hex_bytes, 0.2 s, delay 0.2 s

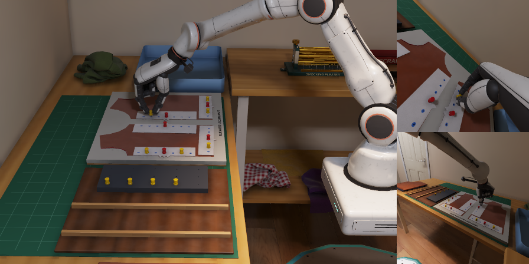R -149 736 1605, -4 99 13, -100 -4 0, 0, tips 21 52 177, 23 81 178, 9 64 89, -14 61 79, -31 59 72. Base. Camera 785, 0 46 89, 100 -1 0

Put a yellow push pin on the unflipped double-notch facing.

7FD801806800800800FFF8078277F080B7D07ED800800800800800800800800800800800800
